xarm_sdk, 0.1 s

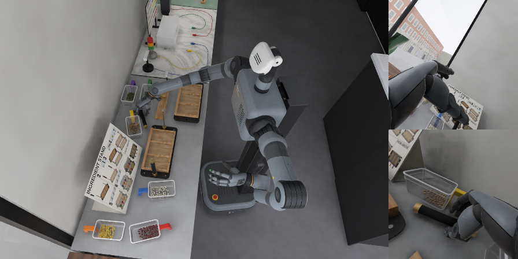R 652 -328 27, 8 33 -94, 97 18 15, 37, tips 17 20 123, 26 74 125, 6 74 125, -13 40 67. L 261 262 360, 72 -68 -12, -65 -62 -44, 96, tips 17 13 122, 29 -106 123, 6 -107 125, -18 -107 121. Base. Camera 488 742 1462, -10 -54 -84, -99 12 5
right.set_servo_cartesian([652.0, -328.3, 26.8, 171.1, -18.1, 103.4])
right.set_gripper_position(330)
right.move_thumb(16.9, 20.0, 123.3)
right.move_index(26.0, 73.6, 124.7)
right.move_middle(5.6, 73.9, 124.8)
right.move_ring(-13.1, 40.0, 66.6)
left.set_servo_cartesian([260.8, 262.3, 359.9, -104.9, -62.7, -119.8])
left.set_gripper_position(850)
left.move_thumb(16.9, 12.7, 121.9)
left.move_index(29.1, -106.0, 123.5)
left.move_middle(5.6, -106.9, 124.6)
left.move_ring(-18.0, -107.0, 121.0)
base.move(0.0, 0.0, 0.0)

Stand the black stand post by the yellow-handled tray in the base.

right.set_servo_cartesian([651.7, -327.4, 20.6, 171.1, -17.9, 103.3])
right.set_gripper_position(333)
right.move_thumb(17.0, 19.8, 123.3)
right.move_index(26.1, 73.0, 124.7)
right.move_middle(5.6, 74.1, 124.8)
right.move_ring(-13.1, 40.0, 66.7)
left.set_servo_cartesian([260.6, 262.3, 360.0, -104.8, -62.7, -119.9])
left.move_thumb(16.8, 12.6, 122.0)
